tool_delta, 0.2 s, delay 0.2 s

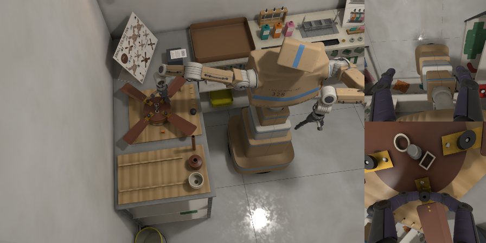R -228 1667 1023, 0 100 0, -62 0 79, 16, tips 0 -18 130, 0 15 130. L 641 1602 763, 0 100 0, -99 0 -11, 126, tips 0 75 146, 0 -74 147. Base. Camera 1754, -6 89 45, 100 7 0

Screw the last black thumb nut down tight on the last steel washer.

R500499501500501608485t500508496i500488494 B500500500
